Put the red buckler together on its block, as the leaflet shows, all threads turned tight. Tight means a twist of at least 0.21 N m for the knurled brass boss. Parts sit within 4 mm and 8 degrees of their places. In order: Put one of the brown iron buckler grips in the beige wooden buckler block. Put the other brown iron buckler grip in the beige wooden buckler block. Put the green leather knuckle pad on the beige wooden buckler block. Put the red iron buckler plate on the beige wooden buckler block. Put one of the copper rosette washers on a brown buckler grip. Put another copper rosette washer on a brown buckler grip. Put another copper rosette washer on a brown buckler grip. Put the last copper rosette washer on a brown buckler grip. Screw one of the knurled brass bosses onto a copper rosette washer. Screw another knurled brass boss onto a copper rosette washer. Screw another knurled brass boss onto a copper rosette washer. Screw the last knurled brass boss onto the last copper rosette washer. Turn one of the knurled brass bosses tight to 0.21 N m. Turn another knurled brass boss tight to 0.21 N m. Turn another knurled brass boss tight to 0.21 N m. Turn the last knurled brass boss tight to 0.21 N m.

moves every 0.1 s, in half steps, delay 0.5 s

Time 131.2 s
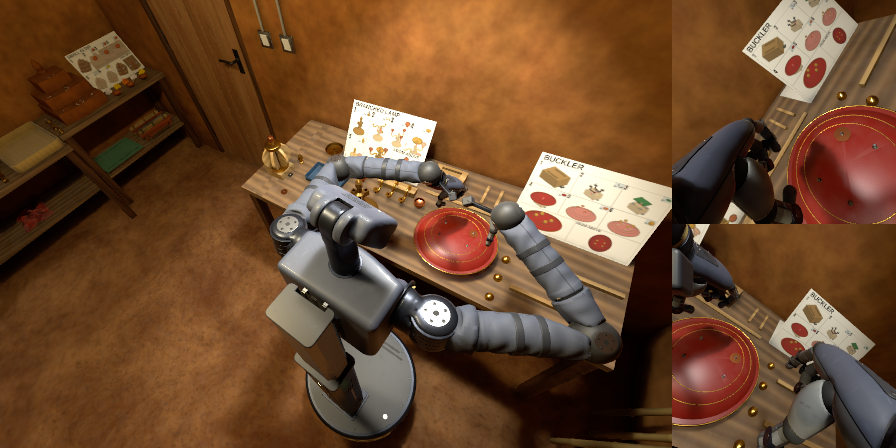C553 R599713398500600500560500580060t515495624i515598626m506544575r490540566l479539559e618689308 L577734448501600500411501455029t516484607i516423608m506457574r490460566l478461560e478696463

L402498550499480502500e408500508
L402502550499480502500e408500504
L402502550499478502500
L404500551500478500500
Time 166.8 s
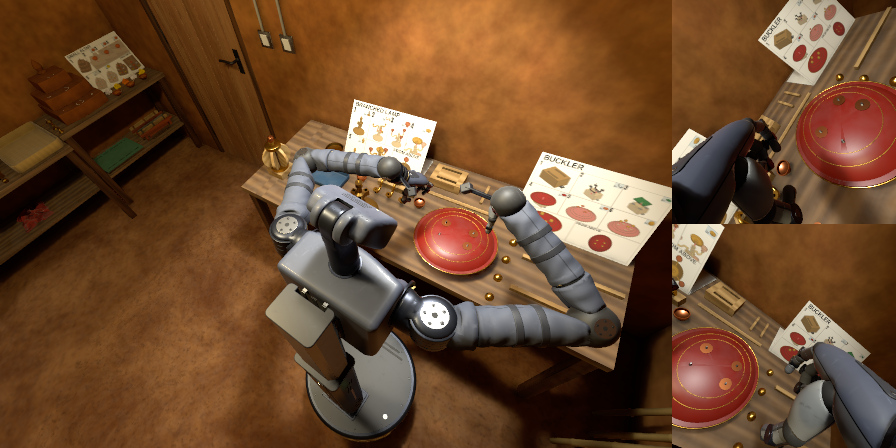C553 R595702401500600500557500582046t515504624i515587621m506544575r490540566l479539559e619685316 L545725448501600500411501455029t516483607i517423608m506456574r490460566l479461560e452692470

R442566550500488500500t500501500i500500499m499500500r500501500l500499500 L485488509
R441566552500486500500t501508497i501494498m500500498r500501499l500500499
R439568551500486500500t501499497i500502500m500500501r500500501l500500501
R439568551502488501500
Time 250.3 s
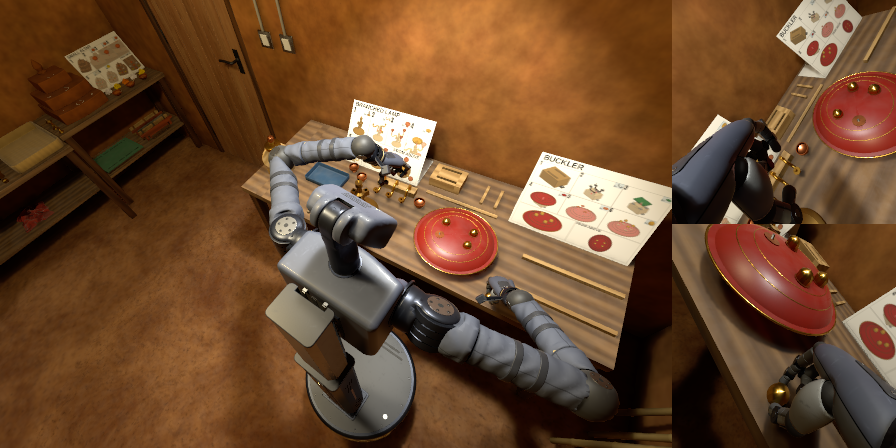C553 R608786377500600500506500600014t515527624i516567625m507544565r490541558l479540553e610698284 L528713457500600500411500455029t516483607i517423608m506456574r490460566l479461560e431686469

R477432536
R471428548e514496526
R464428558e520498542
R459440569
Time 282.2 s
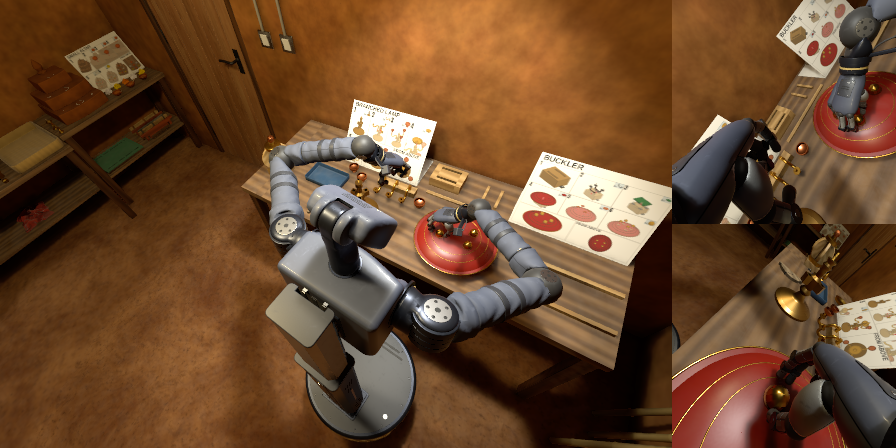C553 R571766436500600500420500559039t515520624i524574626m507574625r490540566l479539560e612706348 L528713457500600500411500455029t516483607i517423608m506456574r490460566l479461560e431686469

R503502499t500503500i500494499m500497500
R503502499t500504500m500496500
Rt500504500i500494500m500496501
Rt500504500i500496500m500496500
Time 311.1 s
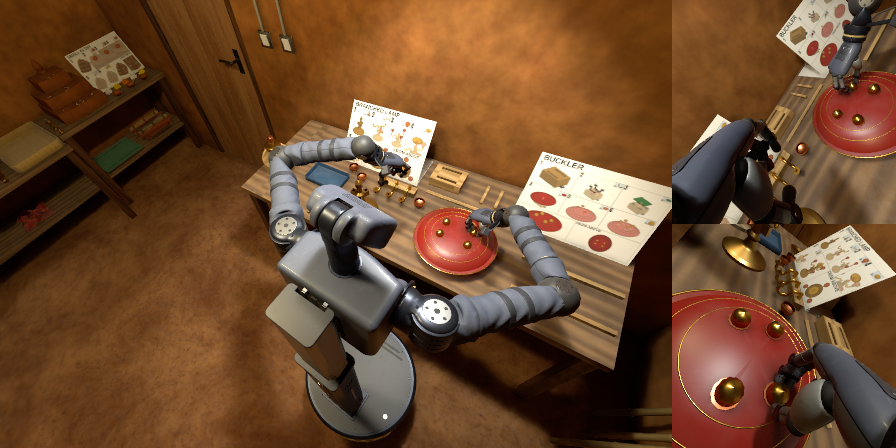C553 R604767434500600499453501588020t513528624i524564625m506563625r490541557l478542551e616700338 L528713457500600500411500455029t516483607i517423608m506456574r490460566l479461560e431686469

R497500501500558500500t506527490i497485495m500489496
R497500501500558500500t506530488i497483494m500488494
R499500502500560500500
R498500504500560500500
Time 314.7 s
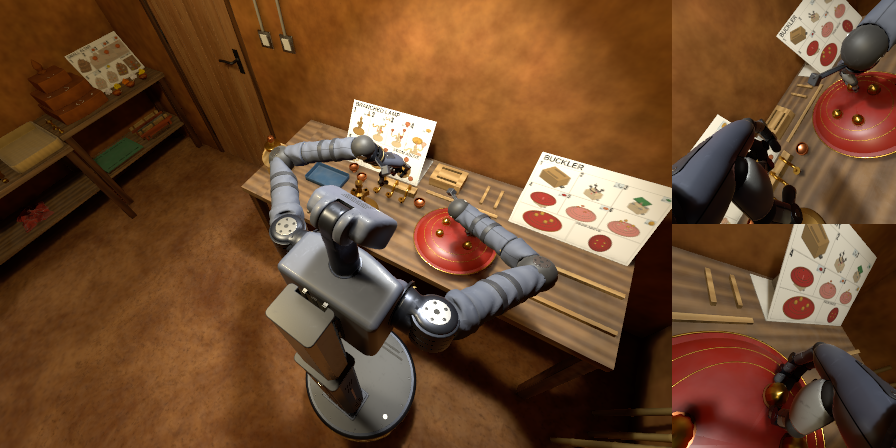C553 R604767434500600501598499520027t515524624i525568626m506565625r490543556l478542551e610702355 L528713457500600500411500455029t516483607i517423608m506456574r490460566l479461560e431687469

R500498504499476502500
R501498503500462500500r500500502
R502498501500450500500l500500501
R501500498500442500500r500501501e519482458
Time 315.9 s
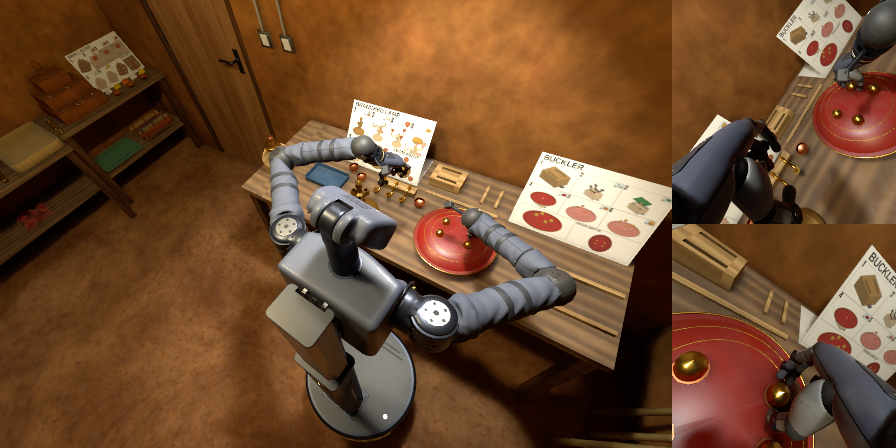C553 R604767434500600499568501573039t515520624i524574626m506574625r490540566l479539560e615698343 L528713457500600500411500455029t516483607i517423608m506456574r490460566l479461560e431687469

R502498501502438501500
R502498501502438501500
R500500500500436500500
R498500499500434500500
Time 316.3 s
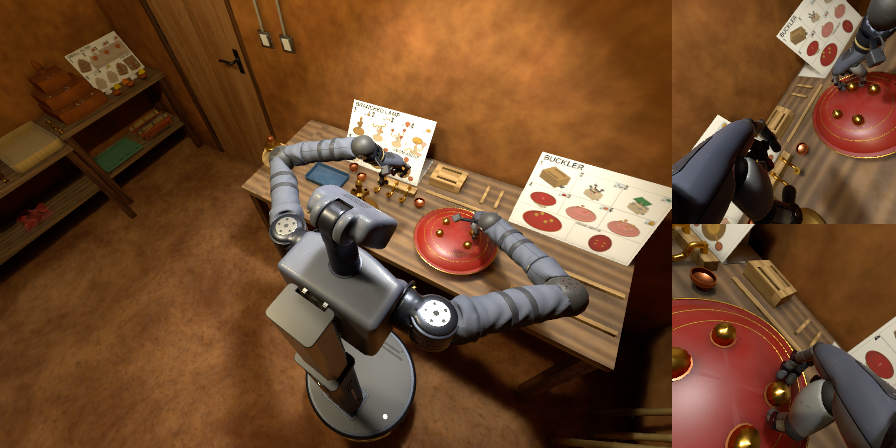C553 R604767434500600499525501597039t515520624i524574626m506574625r490540566l479539560e617695336 L528713457500600500411500455029t516483607i517423608m506456574r490460566l479461560e431686469

R498500499500434500500
R498500499500438500500
R497500501500444500500
R500500500500454500500
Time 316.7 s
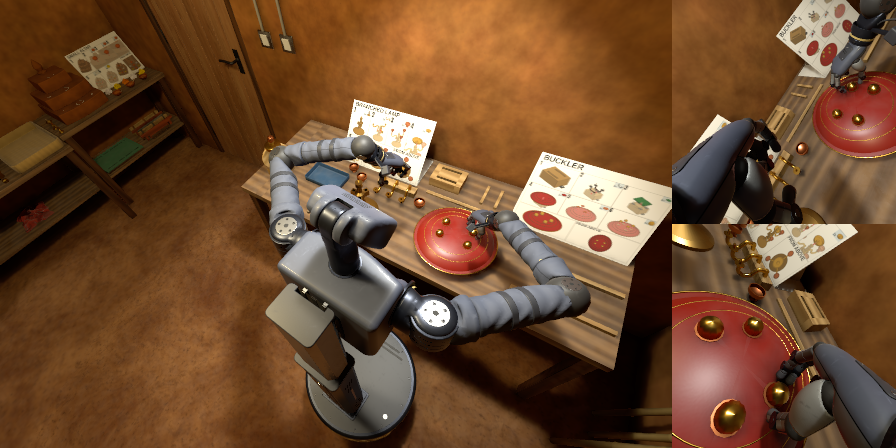C553 R604767434500600500479500598039t515520624i524574626m506574625r490540566l479539560e617695336 L528713457500600500411500455029t516483607i517423608m506456574r490460566l479461560e431686469

R500500500500464500500e489502533
R500500500500476500500
hold
hold
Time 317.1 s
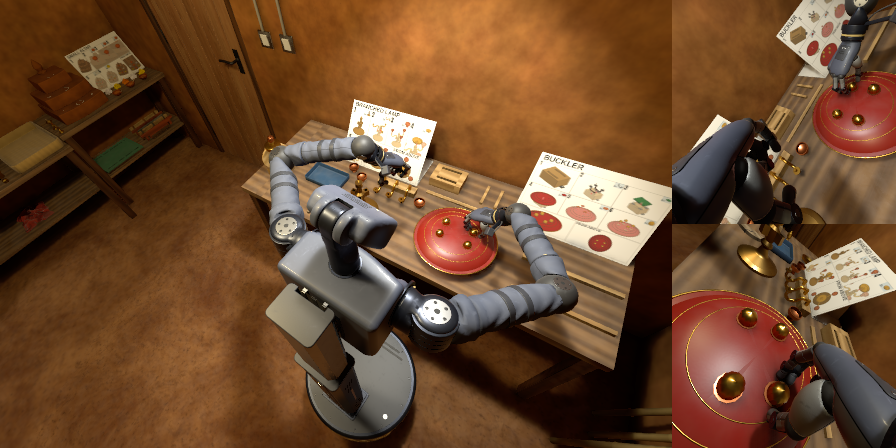C553 R604767434500600500436501577039t515520624i524574626m506574625r490540566l479539560e615702341 L528713457500600500411500455029t516483607i517423608m506456574r490460566l479461560e431686469

hold
R498500499500500500500
R496498500500498500500t500504500i500495499m500496500
Rt500505500i500494499
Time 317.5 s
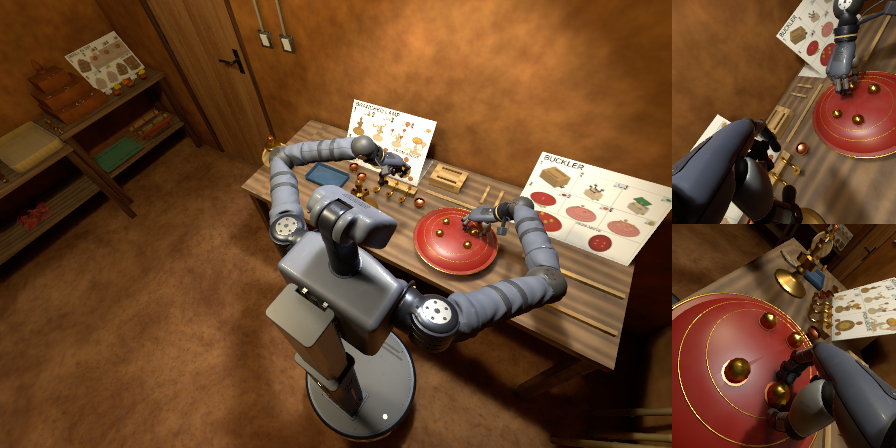C553 R604767434500600500417500556039t515520624i524574626m506574625r490540566l479539560e613703348 L528713457500600500411500455029t516483607i517423608m506456574r490460566l479461560e431687469

Ri500495500m500496500
Rt500504500i500496500m500496500
Rt500504500i500496500m500496500
Rt500504500i500495500m500496500
R498500499t500499500i500496500m500496500
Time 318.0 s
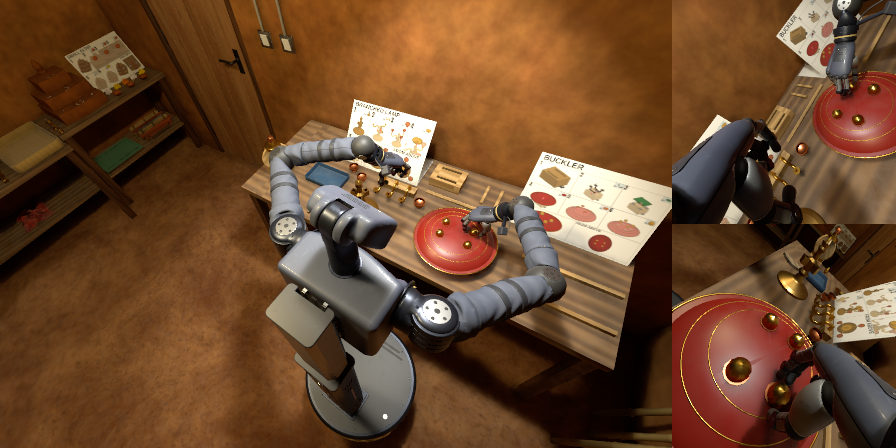C553 R603767434500600500417500555037t515521624i524573625m506573625r490540566l479539560e613703348 L528713457500600500411500455029t516483607i517423608m506456574r490460566l479461560e431687469

Ri500501500m500496500
Rt500507498i499498499m500498499
Rt502521495i499493498m500494498r500500497l500500498
Rt502525492i498489497m499492496l501500497
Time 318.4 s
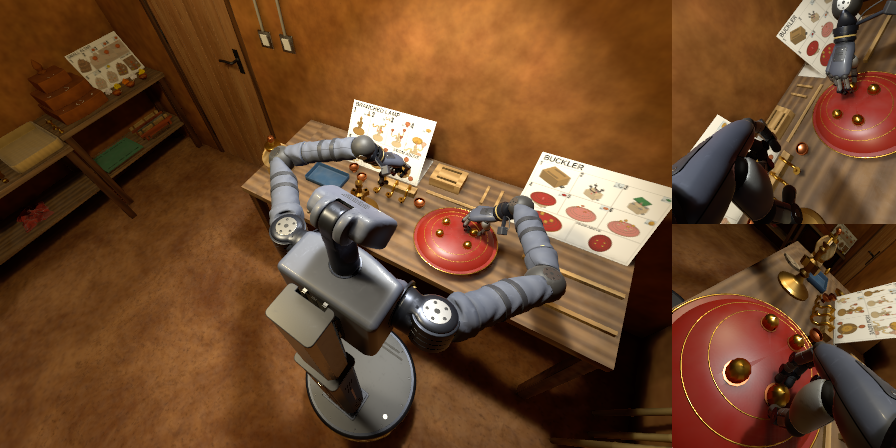C553 R603767434500600500417500555026t515525624i524566625m506568625r490540566l479539560e613703348 L528713457500600500411500455029t516483607i517423608m506456574r490460566l479461560e431687469

Rt502523493r500500497
Ri498489497m500490496r500500497l501501497
Rr500500497
Rt503523493r500500497l500500498
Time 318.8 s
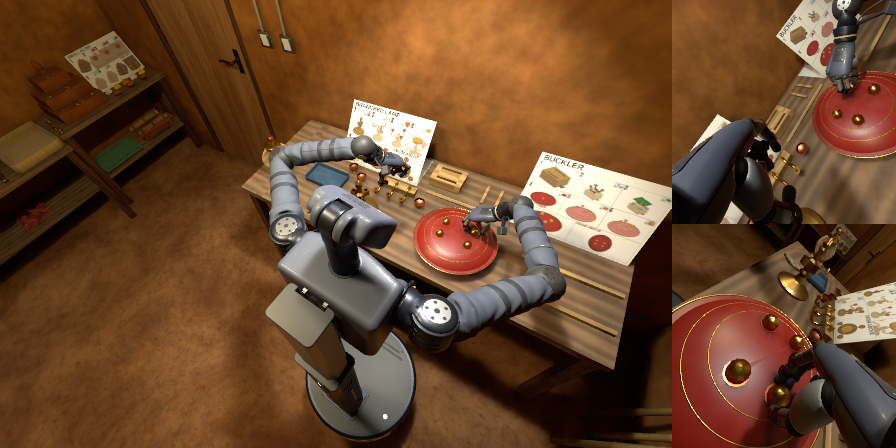C553 R603767434500600500417500555024t515525624i524564625m506565625r490540566l479539560e613703348 L528713457500600500411500455029t516483607i517423608m506456574r490460566l479461560e431687469

Ri499489496r500500497l500500498
Rt503524492m499490496l500500498
R500500500500504500500r500501497l500501498
R500500500500524500500t503525492i498489497l500501498
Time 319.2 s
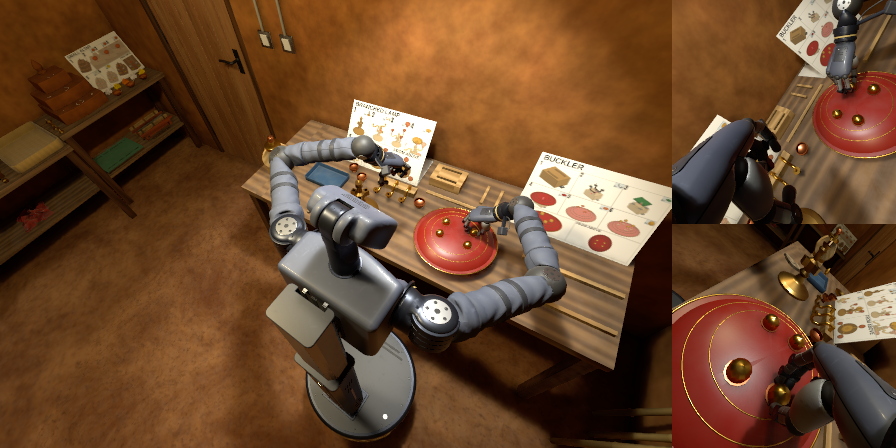C553 R603767434500600500417500555021t515528624i523564625m506565625r490540562l479540556e613703348 L528713457500600500411500455029t516483607i517423608m506456574r490460566l479461560e431687469

R500500500500546500500t503525491i498488496m500490496
R500500500500556500500t504527491i497487496m500489496r499501499l500501499
R500500500500558500500t507530489i497486495m500487495e514478460
R501500503502558501500t509530488m499486494r500501499
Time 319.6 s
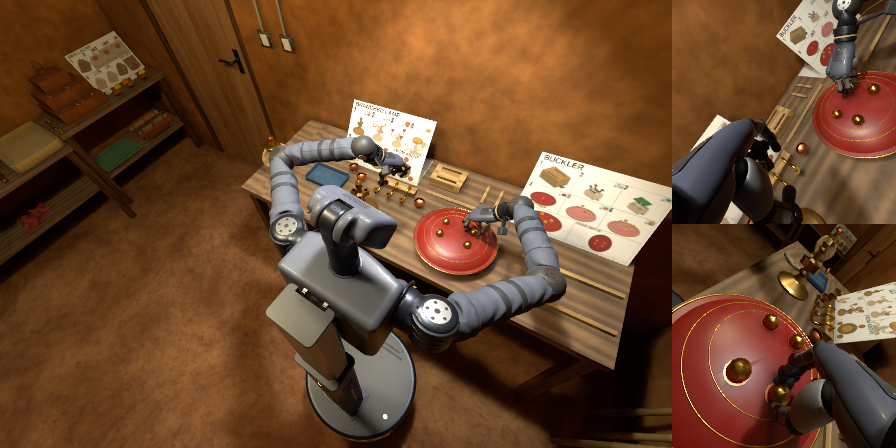C553 R603767434500600500417500556021t515528624i524563625m506565625r490540559l479540553e613703348 L528713457500600500411500455029t516483607i517423608m506456574r490460566l479461560e431687469

R502500501502558501500t511530488r500502499
R502500501500558500500e508460484
R502500501500558500500
R502500501500558500500t513530488m499485493
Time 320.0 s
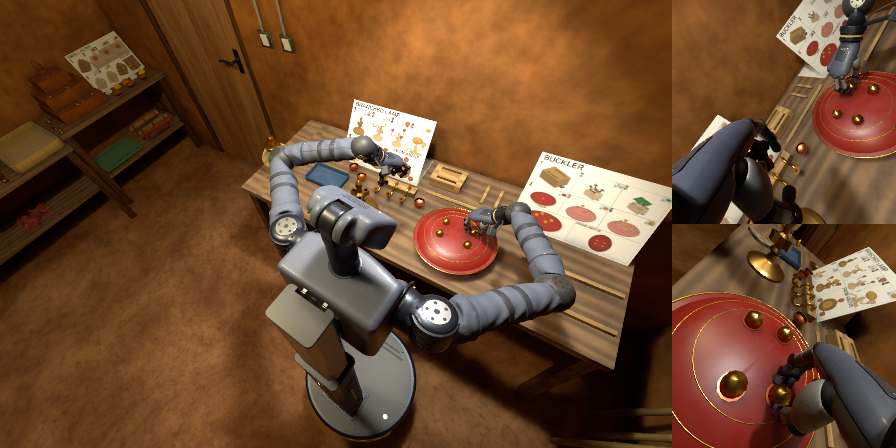C553 R603767434500600499439501579020t510528624i524562625m507565625r490541557l478541551e615702341 L528713457500600500411500455029t516483607i517423608m506456574r490460566l479461560e431687469

R502500501500560500500
R504500502500560500500t516530489m499484493
R504500502500560500500
R504500502500562500500t518530488m499483493
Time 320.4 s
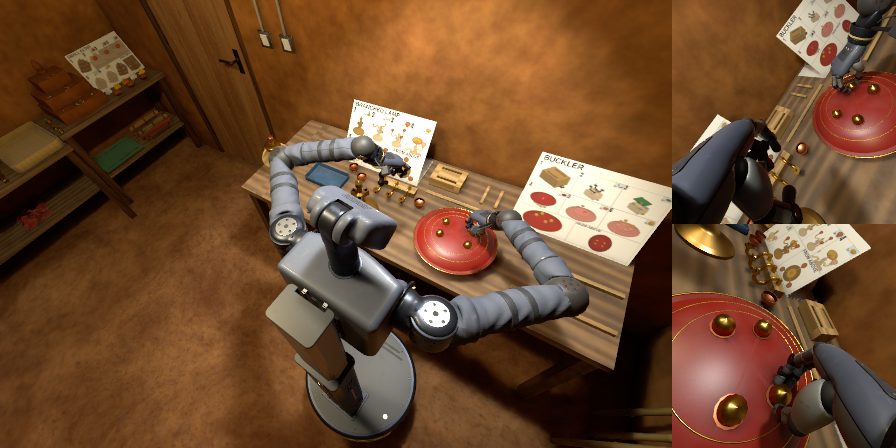C553 R603767434500600500477500597020t509529623i525562625m506566625r490543556l478541551e617695336 L528713457500600500411500455029t516483607i517423608m506456574r490460566l479461560e431687469

R506500501498562499500t511530488 L502500501
R511500496498562499500t497519492i498489496m499479491
R507502490498560499500t493511496i498490497m499485494
R506502487498560499500e489510533
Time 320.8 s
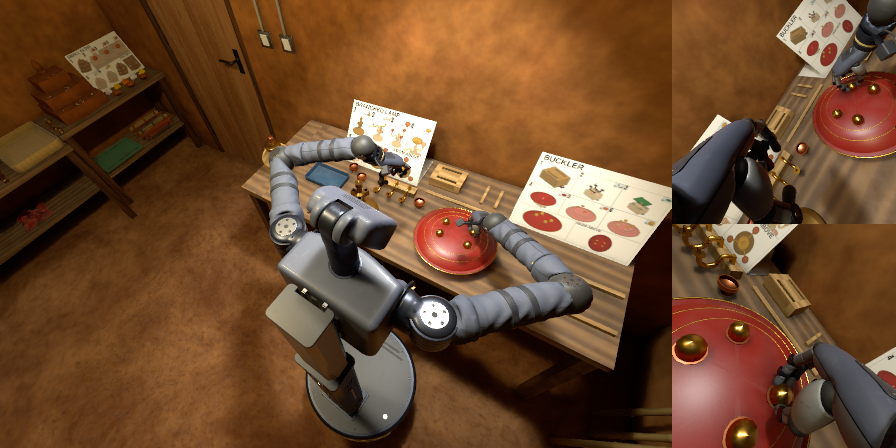C553 R602767434499600500518500598020t511529624i525561624m506567625r490543556l478541551e617692336 L528713457500600500411500455029t516483607i517423608m506456574r490460566l479461560e431687469

R504502486498560499500t493513494i498489496m499485494e488508536
R504504486496560500500t494514494e484506543
R505506485496560500500i499487495m500483493
R503506484496560500500 L503496495
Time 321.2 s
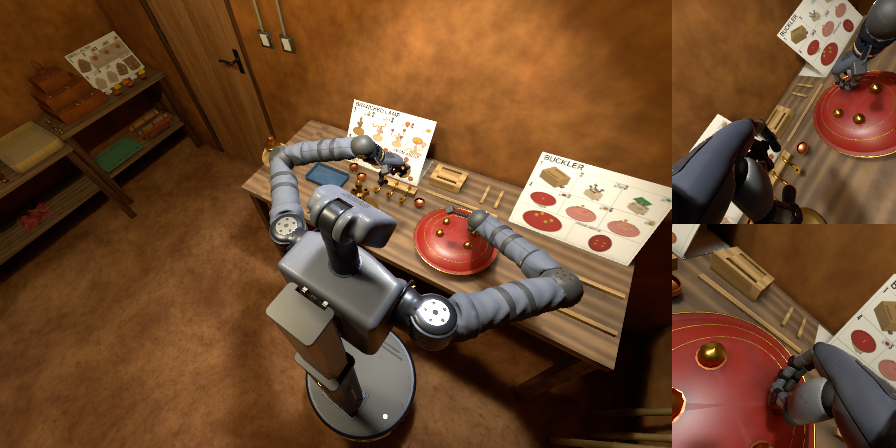C553 R602766436499600501558500581000t526547618i523556623m506562624r490543556l478541551e616695340 L528713458500600500411500455029t516483607i517423608m506456574r490460566l479461560e431687469

R499506484496556500500m499482493
R496508485496536500500t494514493i497486495
R496508485m497481492 L497498497
Rt494515492
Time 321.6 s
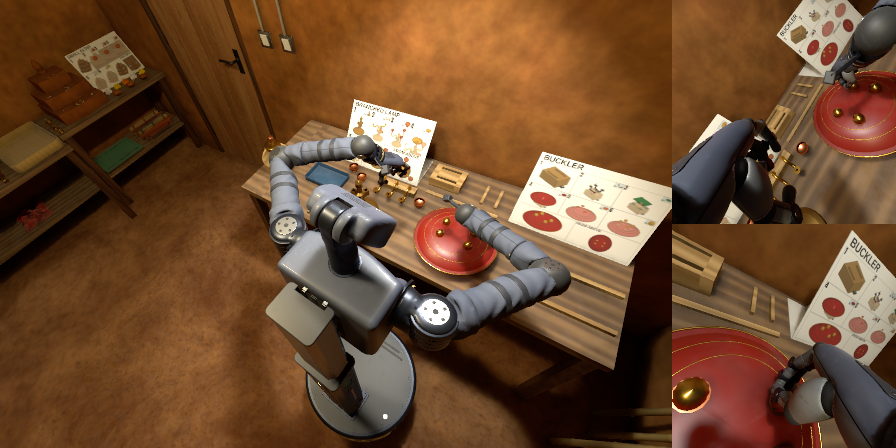C553 R603766436500600502587499550000t524548619i522556624m506564626r490543556l478541551e613697349 L528713458500600500411500455029t516483607i517423608m506456574r490460566l479461560e431687469

Ri498485494
R500498496500500500500
hold
R494498493m500483492
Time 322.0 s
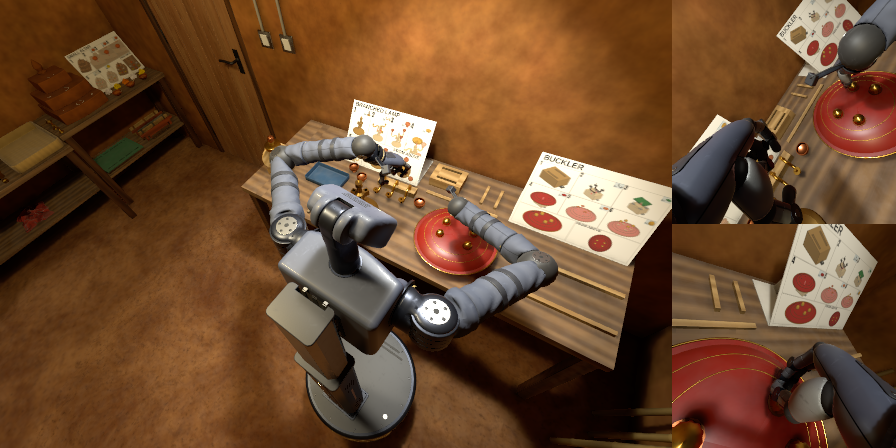C553 R604766436501600502598499521000t525549619i523556625m506562626r490543556l478541551e610699356 L528713458500600500411500455029t516483607i517423608m506456574r490460566l479461560e432687469

hold
hold
Rt496515493
R498498499500500500500
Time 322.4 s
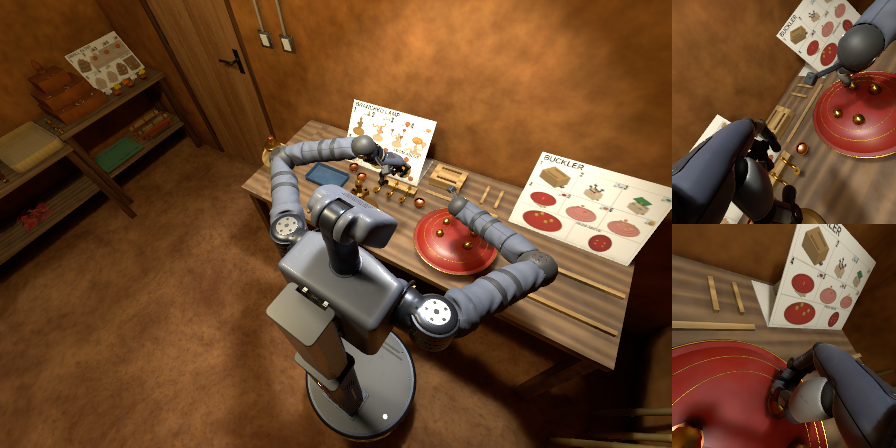C553 R605765437502600503598498521000t523549619i523556625m505558625r490543556l478541551e610699357 L528713458500600500411500455029t516483607i517423608m506456574r490460566l479461560e431687469

Rt496514492
hold
Rt496514491i497485494m500490495
R498498499500500500500t496513491
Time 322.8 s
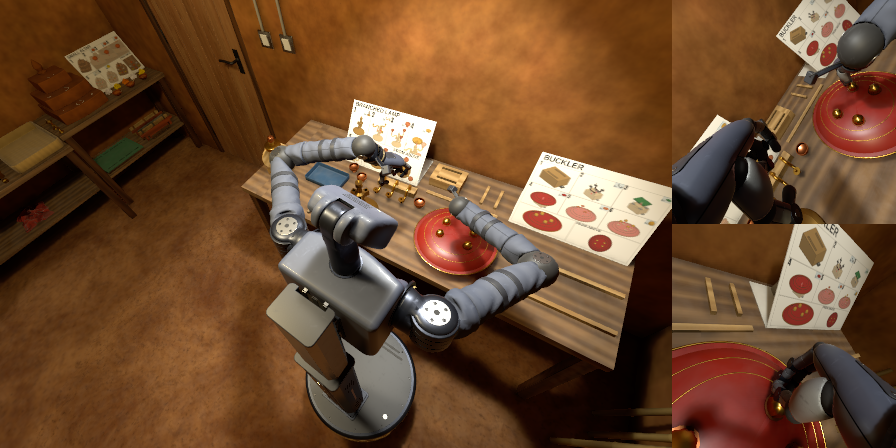C553 R605765436502600503598497520000t523549619i523556625m505556624r490543556l478541551e610699356 L528713457500600500411500455029t516483607i517423608m506456574r490460566l479461560e431687469

hold
Rt497512492i498486495
Rt496507495i499489496m500496497
Rt496501498i500492498m501499499r500500501
Rt496498499i500495499m501500500r500499501l500500501
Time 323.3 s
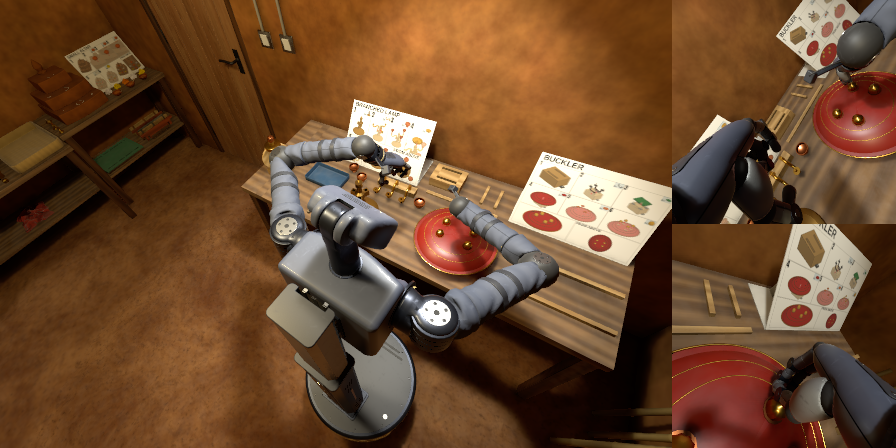C553 R606765436503600504598496520000t522550619i523557625m505553623r490543556l478541551e610699356 L528713457500600500411500455029t516483607i517423608m506456574r490460566l479461560e431687469

Rt497491502i501502501m501506502r500498502
Rt497479504i501515502m500516503r500499504l500499503
Rt497471505i502522502m501521503r500498508l501498506
Rt498472505i501518501m500518502l500499504
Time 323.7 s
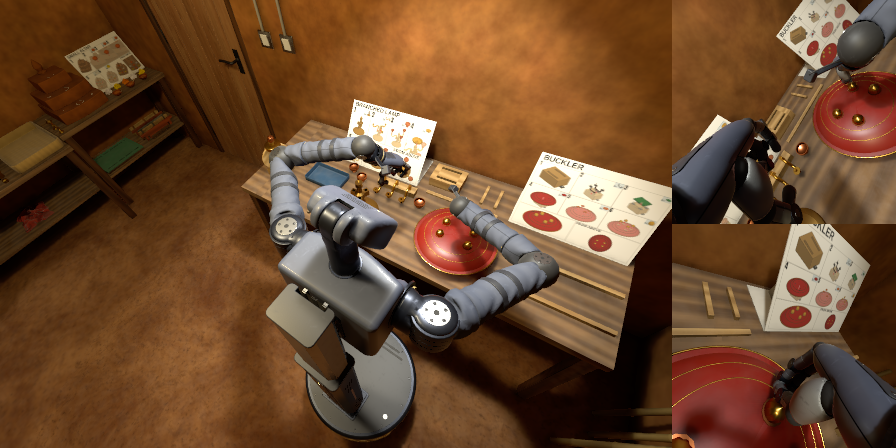C553 R607764437504600504598496520000t520549618i522556626m505549622r490543556l478541551e610699356 L528713457500600500411500455029t516483607i517423608m506456574r490460566l479461560e431687469

Rt498473505i500509499
Rt497472505i499502499r500500502l500500502
Rt497470505i499500499
Rt496470505i500499499
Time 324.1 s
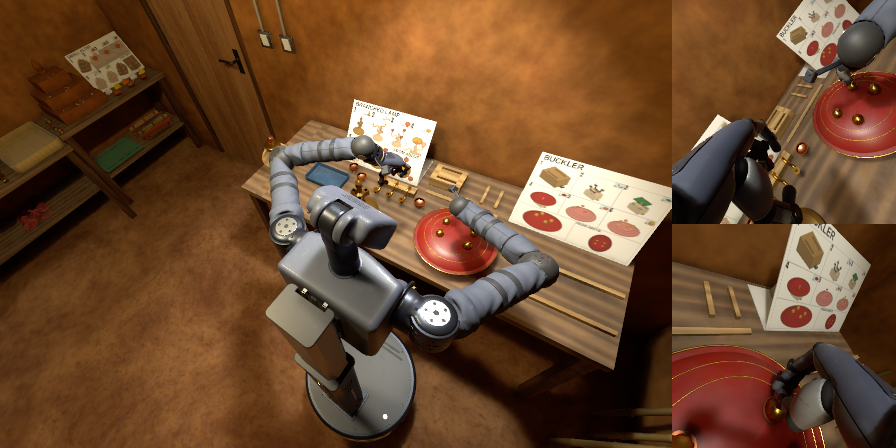C553 R606764437503600504598496520000t517543618i524559627m506556624r490541558l478541553e610699356 L528713457500600500411500455029t516483607i517423608m506456574r490460566l479461560e431687469

Rt496486502l501500501
R498502499499498502500t500506500
R491510491493486506500t501512500i500499500
R483516485491472505500t501510500l500499501
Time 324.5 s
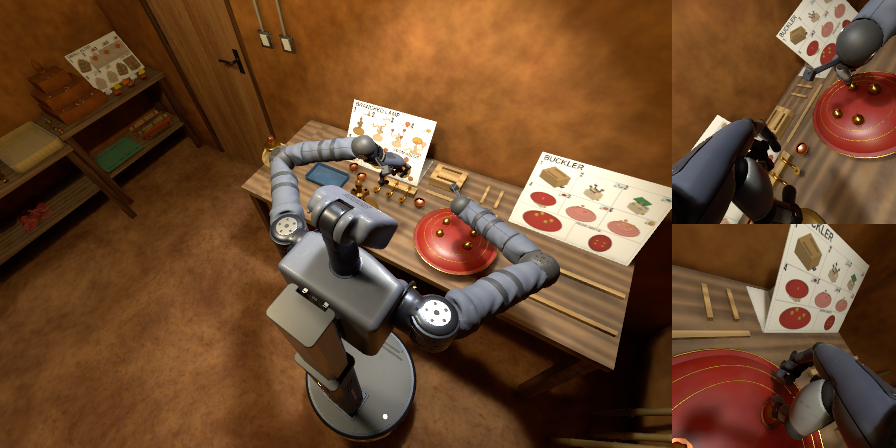C553 R607763437504600505598495520026t517534619i524576627m506574626r490540565l478540557e610699356 L528713457500600500411500455029t516483607i517423608m506456574r490460566l479461560e431687469

R487510490497456503500t500506500
R495502496500446500500
R501500498500440500500t500502500e520486452
R501500498500436500500
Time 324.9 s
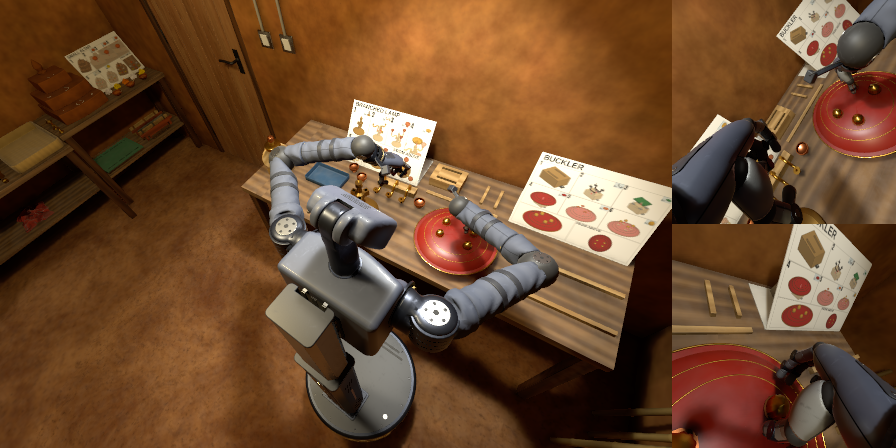C553 R605764436502600504598497521051t514509625i524575626m506574626r490540566l479540559e610699356 L528713457500600500411500455029t516483607i517423608m506456574r490460566l479461560e431687469

R500500500501434503500
R500498500501434503500e514486456
R502498501502436501500
R500498500500436500500
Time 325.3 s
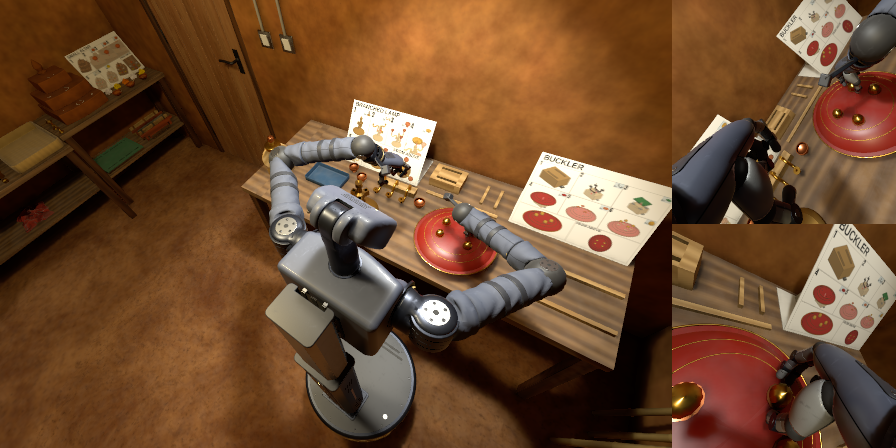C553 R603767434500600500587500549040t515519624i524574626m506574626r490540566l479539560e613699350 L528713457500600500411500455029t516483607i517423608m506456574r490460566l479461560e431687469

R501500498500434500500
R501500498500434500500e503478493
R500500500502438501500
R502498501502440501500
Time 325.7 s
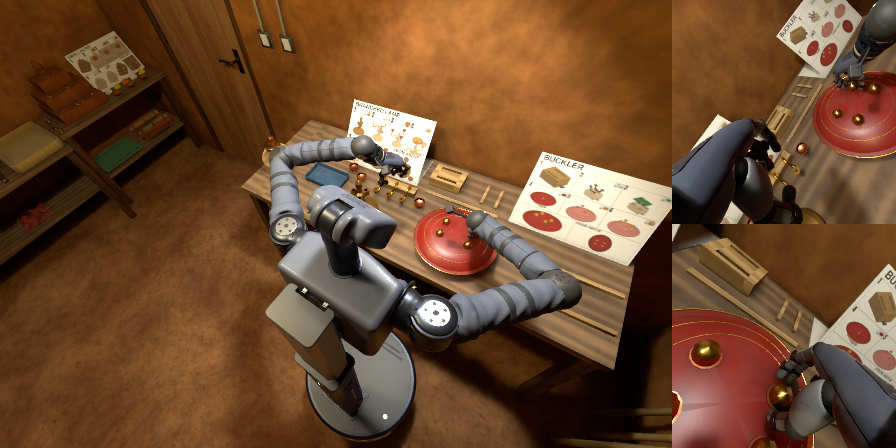C553 R603767434500600500554501584039t515520625i524574626m506574626r490540566l479539560e616696340 L528713457500600500411500455029t516483607i517423608m506456574r490460566l479461560e431687469

R502498501500438500500
R500500500500436500500
R498500499500436500500
R498500499500436500500
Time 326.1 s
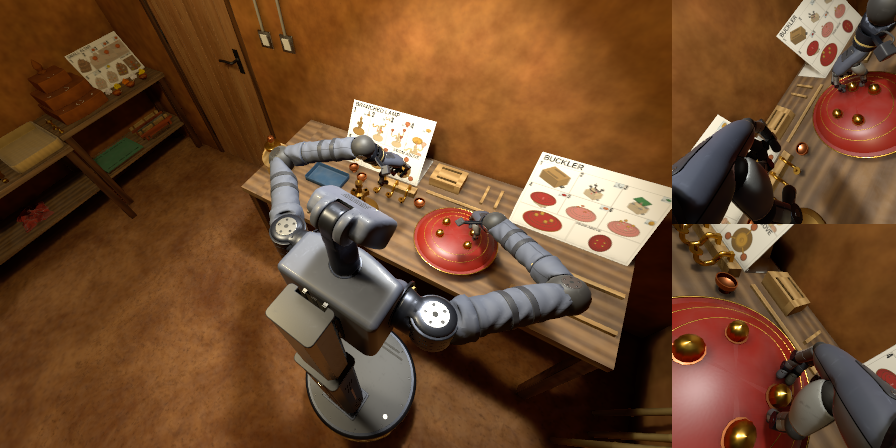C553 R603767434500600499508501600039t515520625i524574626m506574626r490540566l479539560e617692336 L528713457500600500411500455029t516483607i517423608m506456574r490460566l479461560e431687469

R498500499500438500500
R499500502500444500500e484518543
R500500500500456500500
R500500500500466500500
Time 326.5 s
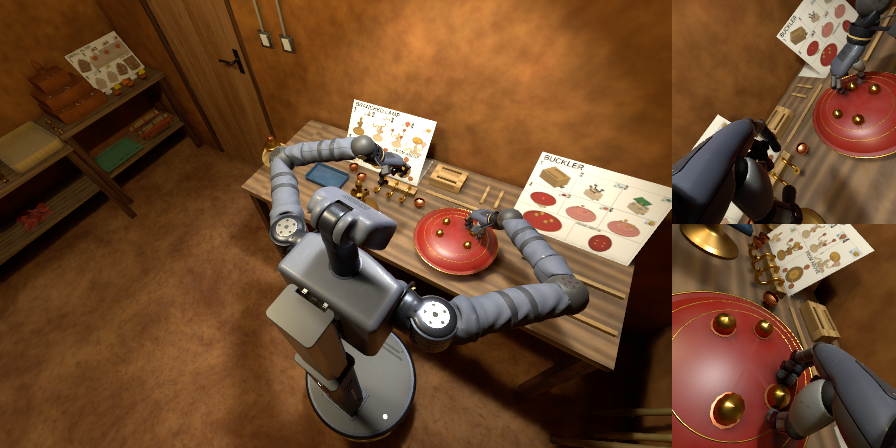C553 R603767434500600500464500593039t515520625i524574626m506574626r490540566l479539560e617696337 L528713457500600500411500455029t516483607i517423608m506456574r490460566l479461560e431687469

R501502498500480500500
hold
R500500500
hold
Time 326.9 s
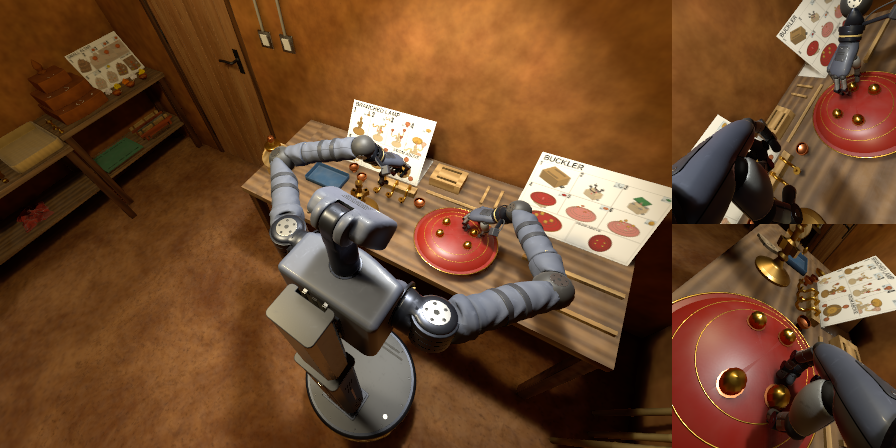C553 R603767434500600500427500568039t515520625i524574626m506574626r490540566l479539560e614702344 L528713457500600500411500455029t516483607i517423608m506456574r490460566l479461560e431687469

hold
hold
R501500498t500502500i500496500m500497500
Rt500505500i500493500m500494500
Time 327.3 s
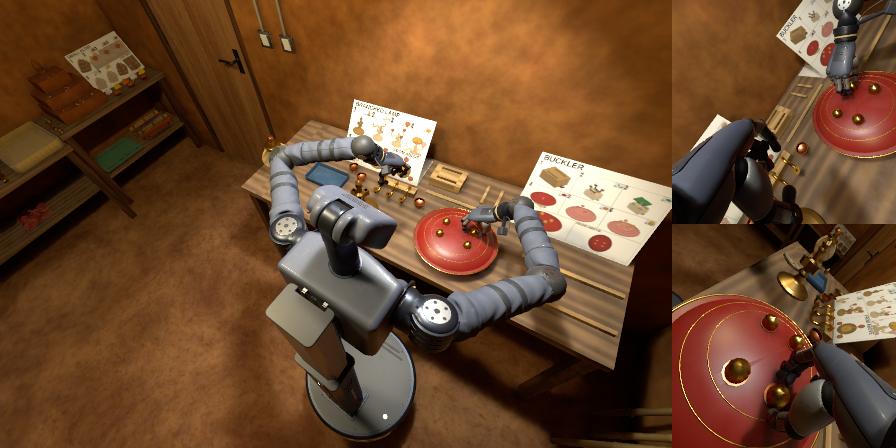C553 R603767434500600500417500555039t515520625i524574626m506574626r490540566l479539560e613703348 L528713457500600500411500455029t516483607i517423608m506456574r490460566l479461560e431687469

R503498499t500505500i500493500
Rt500505500i500493500m500494500
R500500500t500505500i500493500m500494500
Rt500505500i500493500m500494500
Rt500500499i499498499m500497499
Rt501510498i499493498m500496498l500500499
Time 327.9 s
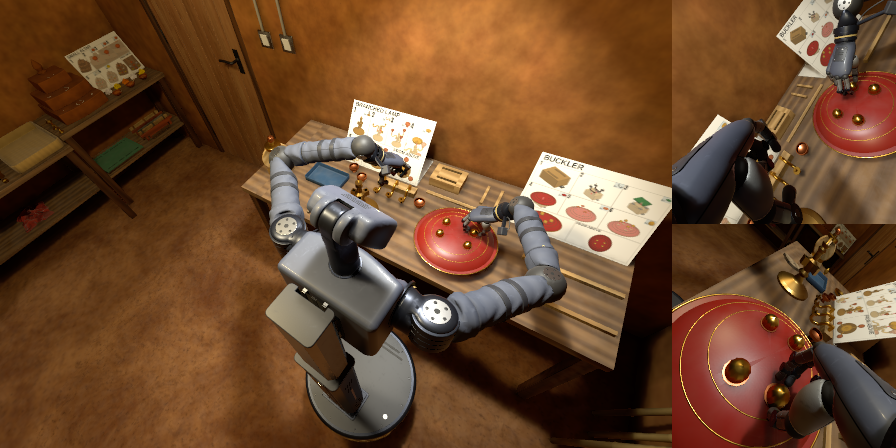C553 R603767434500600500417500556032t515523625i524569626m506570626r490540566l479539560e613703348 L528713457500600500411500455029t516483607i517423608m506456574r490460566l479461560e431687469

Rt502522493i498488495m499491495r500500497l501500497
Rt503533488i497483494m499486493
Rr500500497l501501497
R500498500500498500500i497483494r500500497l501500497
Rr500500497l501500498
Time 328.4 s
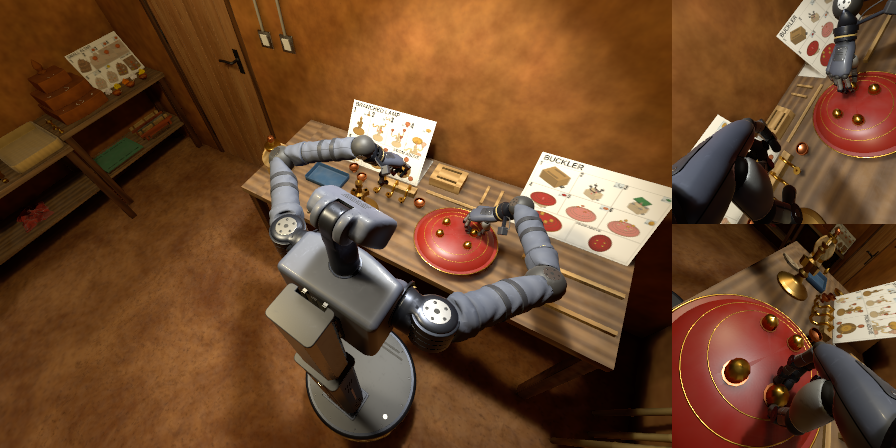C553 R603766434500600500417500556024t515525625i524564627m506564626r490540566l479539560e613703348 L528713457500600500411500455029t516483607i517423608m506456574r490460566l479461560e431687469

Rr500500497l500500498
hold
Rr500501497l500500498
R500498500500518500500
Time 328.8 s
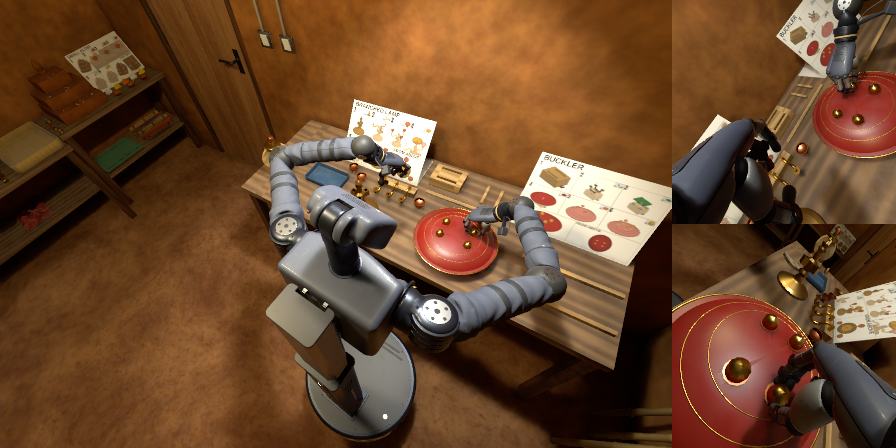C553 R603767434500600500417500556021t515527624i524563626m505563625r490540563l479539557e613703348 L528713457500600500411500455029t516483607i517423608m506456574r490460566l479461560e431687469

R500498500500540500500l500501498e514486465 L500500500
R500498500500554500500
R500498500500558500500r499501499
R502500501500558500500
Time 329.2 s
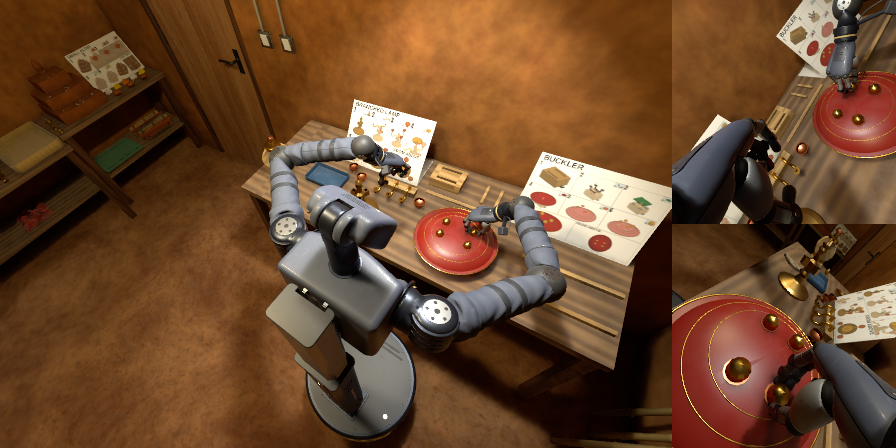C553 R603767434500600500416500555021t515527624i524563626m505563625r490540560l479539554e613703348 L528713457500600500411500455029t516483607i517423608m506456574r490460566l479461560e431687469

R504498502501558498500t512530489m500485494l500501499e510464474
R504498502501558498500t515530489m500484494r500501499
R505498503501558498500t518530489m499483493l500501499
R505498503500548500500
